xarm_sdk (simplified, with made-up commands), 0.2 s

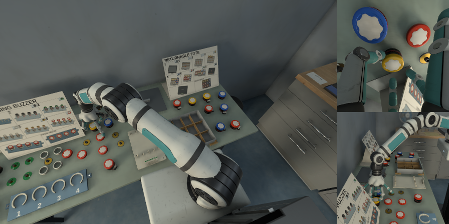R 635 449 857, 2 19 -98, -18 97 18, 62, tips 0 -39 147, 111 -36 130, 23 31 147, -22 31 147, -112 -36 130. Base. Camera 12 166 1687, 54 -19 -82, -33 -95 0
arm.set_servo_cartesian([634.8, 449.4, 857.1, 169.4, 3.1, -169.9])
arm.set_gripper_position(331)
arm.move_thumb(0.0, -39.2, 146.9)
arm.move_index(111.4, -36.4, 130.4)
arm.move_middle(23.2, 31.0, 146.5)
arm.move_ring(-22.4, 31.1, 147.2)
arm.move_little(-112.1, -36.5, 129.9)
base.move(0.0, 0.0, 0.0)

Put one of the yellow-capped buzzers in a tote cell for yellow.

arm.set_servo_cartesian([635.1, 451.0, 859.6, 172.1, 1.7, -173.8])
arm.move_thumb(0.0, -39.3, 146.9)
arm.move_index(113.5, -37.2, 128.3)
arm.move_middle(22.6, 31.3, 146.4)
arm.move_ring(-22.5, 31.1, 147.1)
arm.move_little(-113.1, -36.9, 128.7)
base.move(0.0, 0.1, 0.0)
